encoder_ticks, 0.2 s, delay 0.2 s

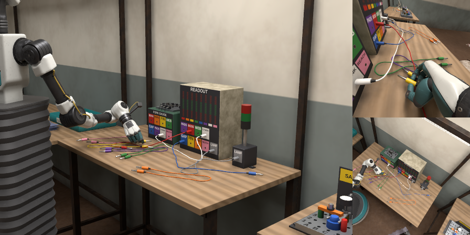R joints 13 17 71 -27 -98 145, 387 -506 867, 27 -37 -89, -80 -60 0, 2, tips 18 34 106, 18 58 108, 6 44 64, -9 41 57, -21 41 52. Torso joints 457. Base. Camera -1409 -1432 1435, 90 37 -21, 38 -92 0
2199,2239,2859,1743,931,3703,2,18,34,106,18,58,108,6,44,64,-9,41,57,-21,41,52,457,0,0,2048

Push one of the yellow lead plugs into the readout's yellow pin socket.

2023,2408,3081,1901,920,3679,0,19,42,103,19,50,105,6,45,63,-10,42,57,-22,42,51,457,0,0,2048
